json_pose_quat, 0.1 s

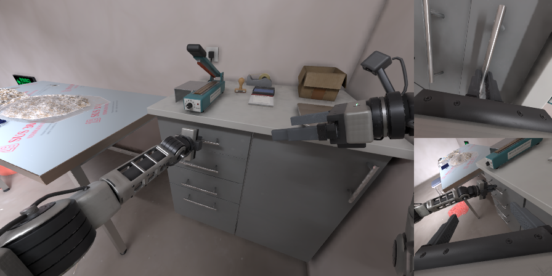R 322 -318 990, 80 41 -43, 40 -91 -11, 110. L 640 -231 792, 65 -64 -41, 29 -28 91, 12. Camera 123 -37 1148, 77 -35 -53, -41 -91 0
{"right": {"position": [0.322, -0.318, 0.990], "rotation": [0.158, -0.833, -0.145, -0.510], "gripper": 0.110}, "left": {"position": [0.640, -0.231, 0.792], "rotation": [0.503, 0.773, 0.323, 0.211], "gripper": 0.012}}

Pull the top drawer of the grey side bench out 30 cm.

{"right": {"position": [0.322, -0.317, 0.991], "rotation": [0.157, -0.833, -0.146, -0.510]}, "left": {"position": [0.621, -0.212, 0.791], "rotation": [0.503, 0.774, 0.324, 0.209], "gripper": 0.000}}
